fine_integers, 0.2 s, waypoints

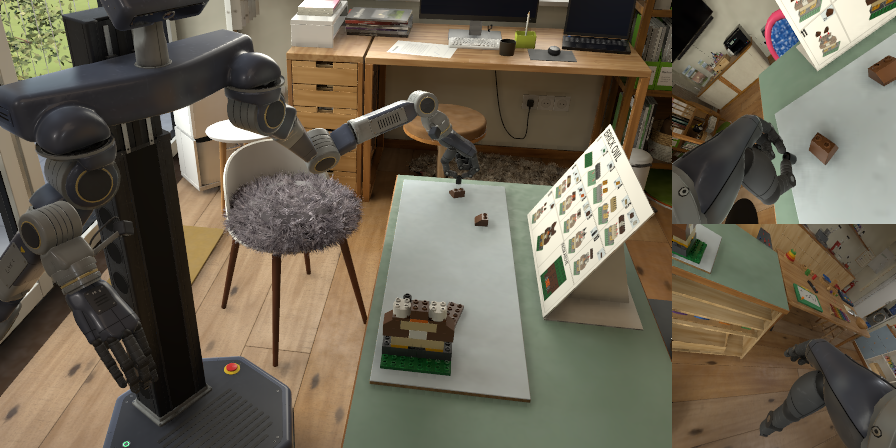R 335 -328 895, 0 0 -100, 100 1 0, 96, tips 15 -12 123, 21 106 124, 4 106 125, -13 107 122, -28 104 102. L 306 737 792, 0 0 -100, -80 -60 0, 3, tips 18 -33 107, 19 -58 108, 7 -43 71, -10 -41 62, -21 -40 57. Base. Camera 1083 -692 1601, -56 65 -51, 76 65 0
33472,-32795,89493,-22131,-22297,36,9600,1495,-1204,12306,2111,10564,12424,396,10632,12533,-1254,10668,12163,-2814,10436,10223,30581,73650,79223,-28052,14102,20,291,1807,-3273,10663,1862,-5787,10809,651,-4340,7063,-999,-4063,6231,-2111,-3953,5654,0,0,0

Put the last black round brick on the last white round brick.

33459,-32802,89499,-22119,-22285,32,9600,1492,-1200,12307,2112,10562,12425,393,10631,12533,-1256,10666,12164,-2815,10434,10224,31660,71482,81483,-28067,14120,31,56,1791,-3676,10445,1956,-5221,10530,649,-4338,6848,-1001,-4066,5957,-2061,-4002,5460,-1,8,-1
